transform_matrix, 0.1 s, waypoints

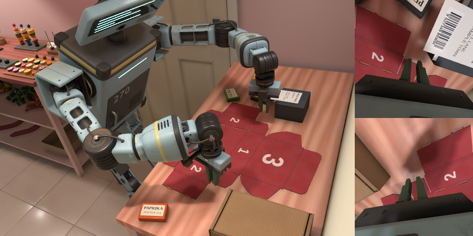R 618 -203 915, -2 -1 -100, -98 20 1, 14. L 618 205 916, -1 1 -100, 98 19 -1, 14. Base. Camera 1003 -760 1672, -53 61 -59, 81 56 -15
right matrix: -0.196 -0.980 -0.017 0.618 -0.981 0.196 -0.011 -0.203 0.014 0.015 -1.000 0.915; gripper: 0.014
left matrix: -0.194 0.981 -0.009 0.618 0.981 0.194 0.010 0.205 0.011 -0.007 -1.000 0.916; gripper: 0.014
base: 0.000 0.000 0.000

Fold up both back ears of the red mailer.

right matrix: 0.068 -0.998 -0.017 0.619 -0.998 -0.068 -0.017 -0.206 0.016 0.018 -1.000 0.876
left matrix: 0.072 0.997 -0.008 0.618 0.997 -0.071 0.015 0.208 0.015 -0.009 -1.000 0.876
